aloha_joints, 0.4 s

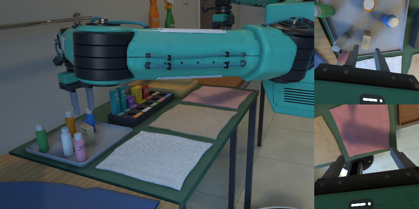R joints 114 60 -92 126 -69 98 -113, 431 -255 989, 0 0 -100, 0 -100 0, 110. L joints 101 58 -101 93 96 -88 22, 614 380 874, 0 -1 -100, -22 -97 1, 37. Torso joints 492. Base. Camera -68 942 1173, 55 -77 -33, -82 -57 -6
[1.768, 1.006, -1.761, 1.629, 1.681, -1.535, 0.386, 0.34, 1.994, 1.045, -1.609, 2.199, -1.206, 1.708, -1.966, 1.00, 0.492, 0.000, 0.000, 0.000]

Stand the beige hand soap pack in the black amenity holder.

[1.737, 1.007, -1.797, 1.634, 1.653, -1.477, 0.382, 0.34, 1.992, 1.045, -1.610, 2.201, -1.208, 1.707, -1.965, 1.00, 0.493, 0.000, 0.000, 0.000]
